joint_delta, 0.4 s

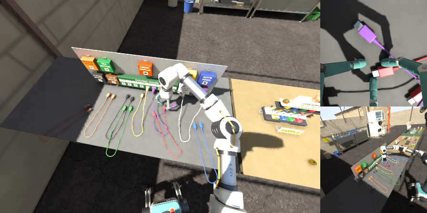R joints 127 24 -92 54 -83 99 86, 787 -122 12, 1 0 -100, -57 82 0, 33, tips 0 -22 199, 20 11 199, -21 11 199. Torso joints 84. Base. Camera 404 -17 748, 45 -8 -89, -18 -98 0

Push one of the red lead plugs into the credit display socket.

R523497506511499515473499i500500500m501500500 B500500500
